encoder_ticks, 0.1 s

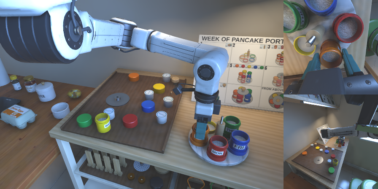R joints -9 75 103 111 -71 -84 -15, 580 -286 68, 0 0 -100, -100 -2 0, 56. Torso joints 506. Base. Camera 51 -287 531, 79 31 -54, 33 -94 -5
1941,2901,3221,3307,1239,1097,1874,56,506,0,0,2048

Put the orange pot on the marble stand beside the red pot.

1943,2901,3233,3301,1242,1110,1875,50,507,0,0,2048
